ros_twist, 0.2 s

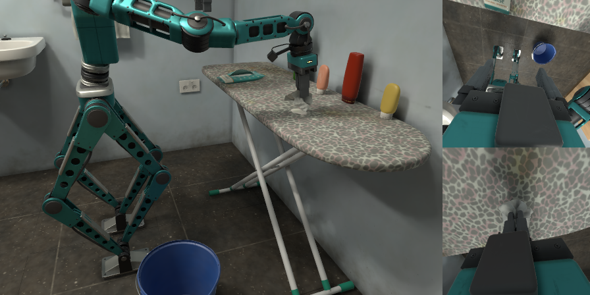R 628 -413 819, 17 -1 -98, -7 -100 0, 7. L 403 -72 1051, 0 0 -100, 0 -100 0, 94. Camera 69 -1242 1113, 29 84 -45, 95 -33 0

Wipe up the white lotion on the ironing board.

right_twist: {linear: {x: 0.000, y: 0.001, z: -0.054}, angular: {x: 0.00, y: 0.00, z: 0.00}}
right_gripper: {position: 0.007}
left_twist: {linear: {x: 0.000, y: 0.000, z: 0.000}, angular: {x: 0.00, y: 0.00, z: 0.00}}
left_gripper: {position: 0.094}
